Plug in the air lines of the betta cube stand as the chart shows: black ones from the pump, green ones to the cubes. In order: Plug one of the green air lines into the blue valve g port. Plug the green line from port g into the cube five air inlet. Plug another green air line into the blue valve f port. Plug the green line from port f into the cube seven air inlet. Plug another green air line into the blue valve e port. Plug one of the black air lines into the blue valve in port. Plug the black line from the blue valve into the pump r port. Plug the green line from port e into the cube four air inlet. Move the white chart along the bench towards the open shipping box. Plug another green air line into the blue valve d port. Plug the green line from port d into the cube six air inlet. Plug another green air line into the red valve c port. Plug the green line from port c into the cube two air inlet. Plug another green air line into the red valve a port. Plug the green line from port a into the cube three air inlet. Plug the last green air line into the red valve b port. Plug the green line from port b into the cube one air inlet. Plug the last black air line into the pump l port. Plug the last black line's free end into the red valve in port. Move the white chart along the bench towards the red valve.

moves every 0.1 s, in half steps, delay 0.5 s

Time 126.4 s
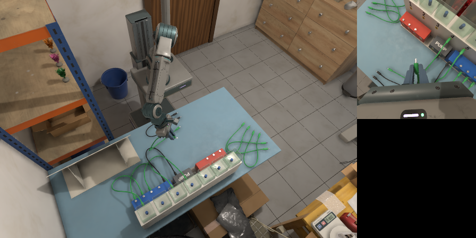C558 R493759382538592487466501406011e488669466

R448578424497538501500
R459588438499530502500e500568440
R475596455499522502500e504568446
R491602473500514500500
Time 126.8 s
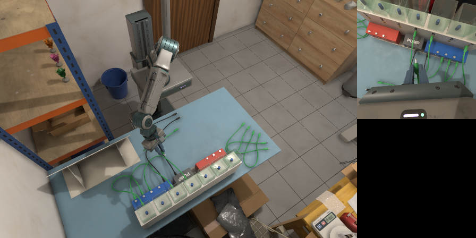C558 R479763362531592474434501425011e488679452

R497604488500508500500
R501594494
R505580498
R510560503
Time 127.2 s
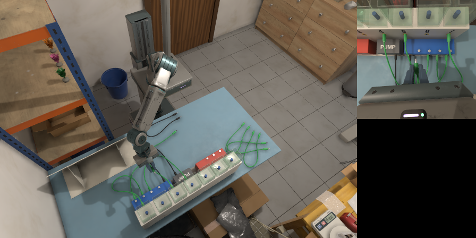C558 R469780347523592467418500443011e488693439

R513546504
R515528505e515516496
R512516503e514510498
Re506502501
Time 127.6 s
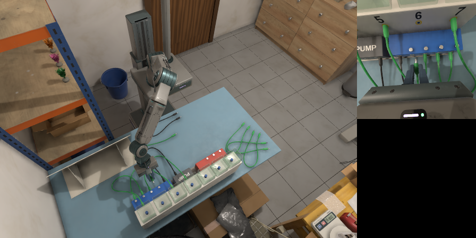C558 R468800344521592466415500448011e486703433

R502502501
R499500502
hold
hold
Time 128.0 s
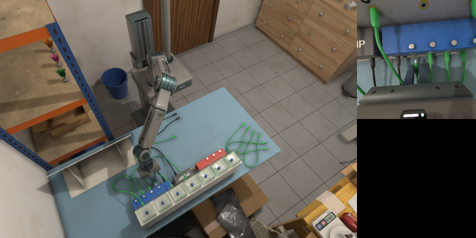C558 R471809344521592466415500448011e488707432

hold
R503500495
R507500490
R509500486
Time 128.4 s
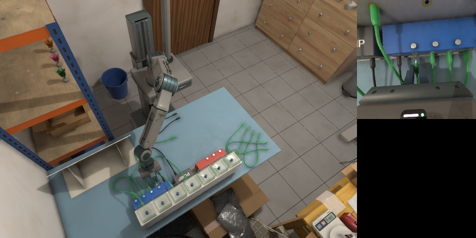C558 R471809345521592466415500448011e488707432

R511500486
R510500485
R510500485
R511498481
R514498480
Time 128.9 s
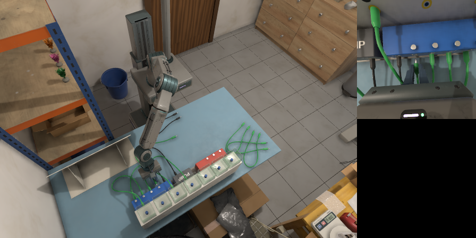C558 R472809343521592466415500448011e489708431

R513498482
R511498481
hold
R504498491
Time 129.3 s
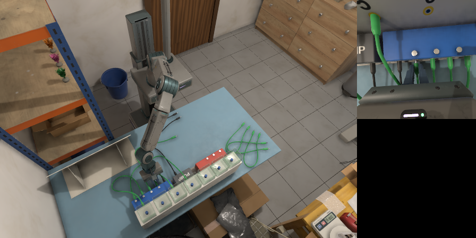C558 R474809341521592467415500447011e489711430

R503498495
R501498498
hold
R503498499
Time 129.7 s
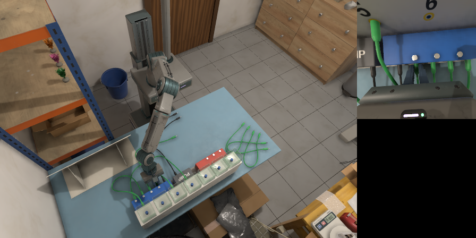C558 R474809339520592468415500448011e489712430

R501498498500500500500
hold
hold
R501498498498500499510
